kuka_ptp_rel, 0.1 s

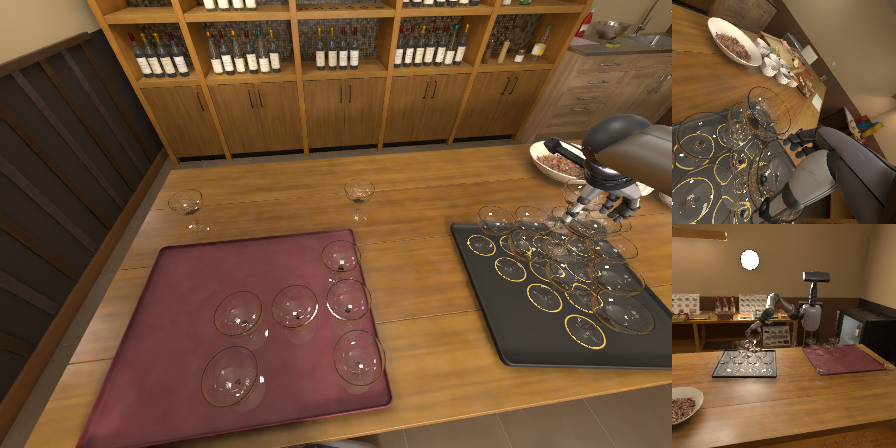R joints 142 40 20 71 -84 -72 86, 560 -437 1140, 0 -2 -100, 28 -96 2, 81, tips 7 -8 103, 18 86 104, 3 89 102, -11 86 101. Torso joints 826. Base. Camera 131 8 1499, 68 9 -72, 13 -99 0

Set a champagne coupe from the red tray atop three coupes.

PTP_REL {A1 -0.03, A2 0.08, A3 0.14, A4 0.01, A5 -0.12, A6 -0.08, A7 0.01}
GRIP(68.0)
